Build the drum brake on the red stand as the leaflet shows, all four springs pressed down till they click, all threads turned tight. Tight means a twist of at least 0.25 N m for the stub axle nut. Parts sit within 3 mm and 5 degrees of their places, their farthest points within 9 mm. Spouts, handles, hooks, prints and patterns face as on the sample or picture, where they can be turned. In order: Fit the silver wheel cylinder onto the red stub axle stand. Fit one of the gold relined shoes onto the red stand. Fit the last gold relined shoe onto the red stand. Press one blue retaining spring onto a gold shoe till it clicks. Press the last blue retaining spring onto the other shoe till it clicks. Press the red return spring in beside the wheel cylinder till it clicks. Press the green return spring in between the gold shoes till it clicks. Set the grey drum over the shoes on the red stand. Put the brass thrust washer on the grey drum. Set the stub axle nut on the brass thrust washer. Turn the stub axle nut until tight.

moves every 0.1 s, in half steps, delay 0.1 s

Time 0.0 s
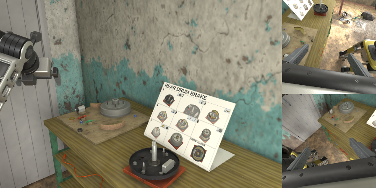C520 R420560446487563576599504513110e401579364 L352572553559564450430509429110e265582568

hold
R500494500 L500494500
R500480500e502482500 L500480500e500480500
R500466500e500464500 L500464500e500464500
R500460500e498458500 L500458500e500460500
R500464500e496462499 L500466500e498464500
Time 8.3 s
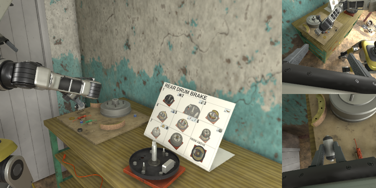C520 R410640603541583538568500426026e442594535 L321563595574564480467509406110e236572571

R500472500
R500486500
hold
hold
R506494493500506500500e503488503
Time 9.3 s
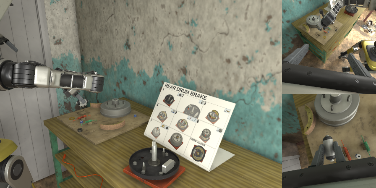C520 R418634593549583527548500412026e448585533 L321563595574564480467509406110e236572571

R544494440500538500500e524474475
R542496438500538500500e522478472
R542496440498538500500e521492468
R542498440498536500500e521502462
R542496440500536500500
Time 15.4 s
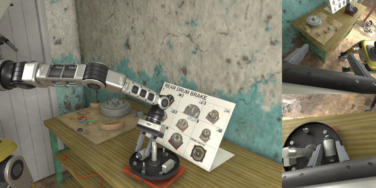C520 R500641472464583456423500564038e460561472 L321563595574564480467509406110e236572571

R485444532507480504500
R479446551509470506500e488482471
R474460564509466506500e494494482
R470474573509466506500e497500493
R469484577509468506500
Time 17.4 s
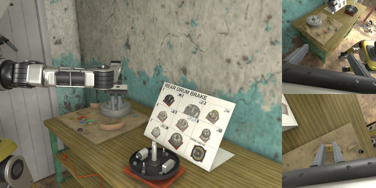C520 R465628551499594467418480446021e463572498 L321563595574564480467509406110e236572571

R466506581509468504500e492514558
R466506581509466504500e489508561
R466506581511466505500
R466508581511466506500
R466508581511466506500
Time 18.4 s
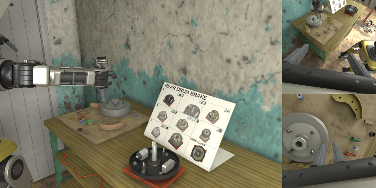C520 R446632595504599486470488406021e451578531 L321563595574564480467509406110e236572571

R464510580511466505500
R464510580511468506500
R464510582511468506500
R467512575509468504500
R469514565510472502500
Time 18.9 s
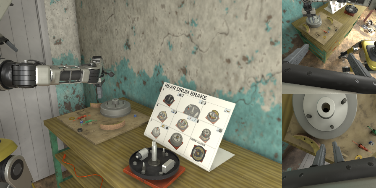C520 R436635617501600496501496400021e437579547 L321563595574564480468509406110e236572571

R477514548508478502500
R488514528506486501500
R495512513504494501500
hold
R500502500500500500500
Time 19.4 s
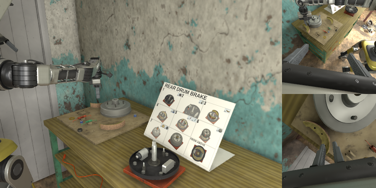C520 R432638624500600500512500401021e430579552 L321563595574564480467509406110e236572571

hold
hold
R500524500
R500546500
R500550500
R500540500
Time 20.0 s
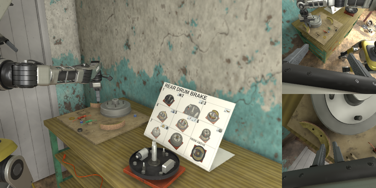C520 R432646624500600500513500401021e428583553 L321563595574564480467509406110e236572571

R500528500
R500520500
R500510500
R500504500
hold
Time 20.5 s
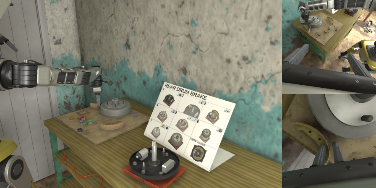C520 R432651624500600500512500401021e427584553 L321563595574564480467509406110e236572571

R500500500500500500479
hold
hold
hold
R500494500
R500482500
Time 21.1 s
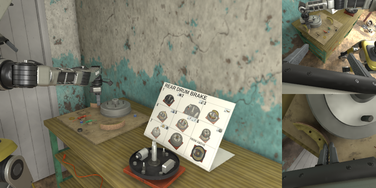C520 R432651624500600500513500401005e427584553 L321563595574564480467509406110e236572571

R500466500
R500454502
R500456500
R500466500
R500480500
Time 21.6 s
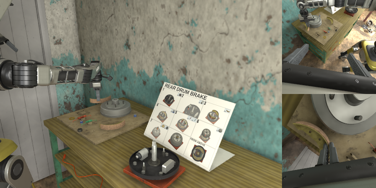C520 R432642624500600500512500401005e430580552 L321563595574564480467509406110e236572571

hold
hold
R500498500
hold
R500488500500498500500
R502472498500492500500
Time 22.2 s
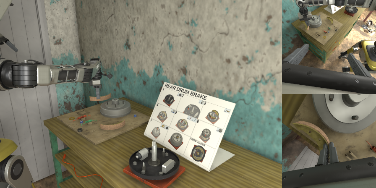C520 R432639624500600500513500401005e430580552 L321563595574564480467509406110e236572571

R512456482500484500500
R529446453500476500500
R544448430500470500500
R553462417500468500500
R554476413500468502500
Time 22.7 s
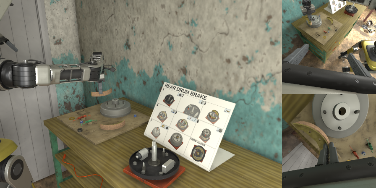C520 R441627611501600501535500406005e446576539 L322563595574564480467509406110e236572571

R554484410500470502500
R554488410500470500500
R556490410500468500500
R556494412500468500500
R556494412500470500500
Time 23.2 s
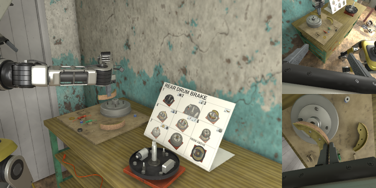C520 R456624587500600501561501421005e460573514 L321563595574564480467509406110e236572571

R554496410498470500500
R556496410498470500500
R556498412500468500500
R556498412500468500500
R556498410500470500500
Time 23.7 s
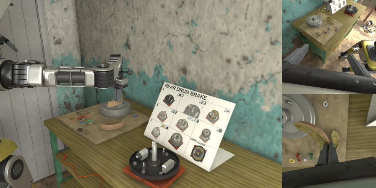C520 R472623562500600501582500443005e463568490 L321563595574564480467509406110e236572571

R556500410500470500500
R556502412500468500500
R554502411500468500500
R556502410500470500500e483480437
R556500410500470500500
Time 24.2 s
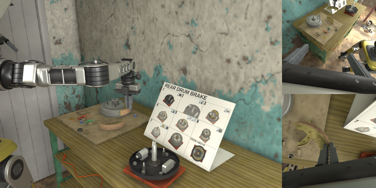C520 R488624538500600501595500468005e460561471 L321563595574564480467509406110e236572571

R556502412500468500500
R556504412498468500500
R554504411500468500500
R554504411500468500500
R556506410500468498500
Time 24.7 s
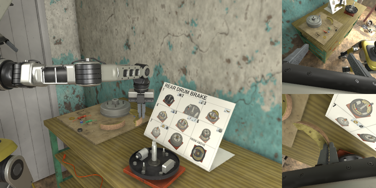C520 R503625513500600501600500498005e456556460 L321563595574564480467509406110e236572571

R556506412500468498500e492502482
R556506412500468500500e494508489
R556508412500468500500e500510498
R554510411500468500500e505512505
R554512411498468500500e509518514
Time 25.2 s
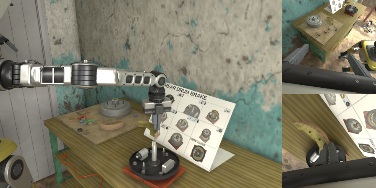C520 R519628489500600501596500527005e455558458 L321563595574564480467509406110e236572571

R550516419498470500500
R544520430500474500500
R533522450500480498500
R518520473500486498500
R506514489
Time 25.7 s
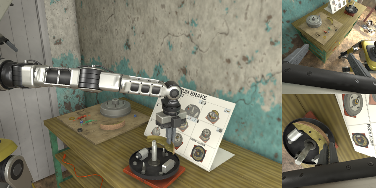C520 R529633473500600501588499547005e459564466 L322563595574564480467509406110e236572571

R503506497
R500500498
R500498500500498500500
hold
hold
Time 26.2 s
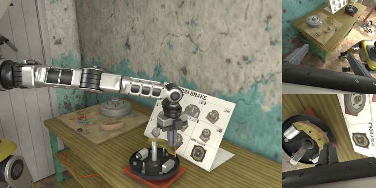C520 R530634472500600501588499548005e459565467 L321563595574564480467509406110e236572571

R500504500
R500510500
R500512500
R500512502
R500512502
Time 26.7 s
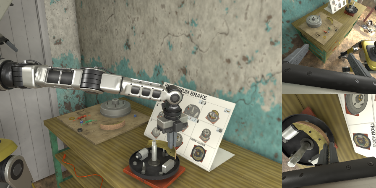C520 R530637472500600501588499548005e459566468 L322563595574564480467509406110e236572571

R500512500
R500514500
R500514500
R500514498
R500512500
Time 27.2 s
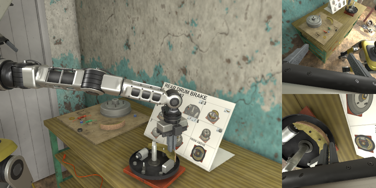C520 R530641472500600501588499548005e460567470 L321563595574564480467509406110e236572571

R500506500
hold
hold
R500500500
hold
hold
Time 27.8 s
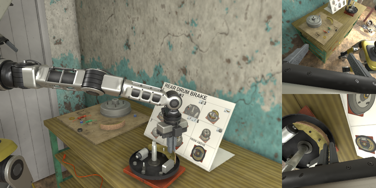C520 R530641473500600501587500548005e460567470 L321563595574564480467509406110e236572571

hold
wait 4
R500500500500500500510
R500500500500500500509
hold
hold
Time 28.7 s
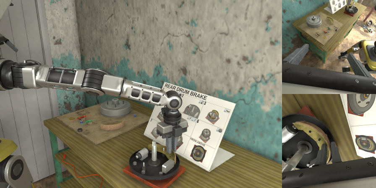C520 R530641472500600501588499548014e460567470 L321563595574564480467509406110e236572571

R500496500
R498482502502500500500
R492470507502504500500
R481462520504516499500
R470460536509528496500
R461468547511532494500
